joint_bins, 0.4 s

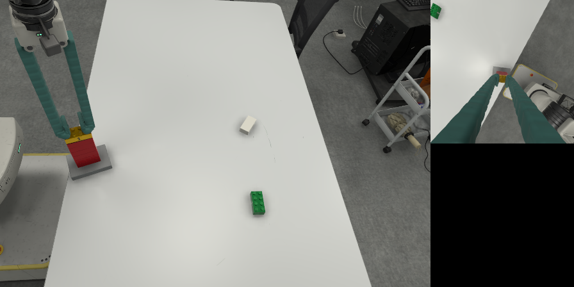R joints 11 -2 116 0 70 59, 533 -89 186, -6 1 -100, -93 -35 5, 26. Torso joints 177. Camera 786 -589 825, 12 56 -82, 99 -7 10

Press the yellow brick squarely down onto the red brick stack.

119 125 131 118 124 141 35 128
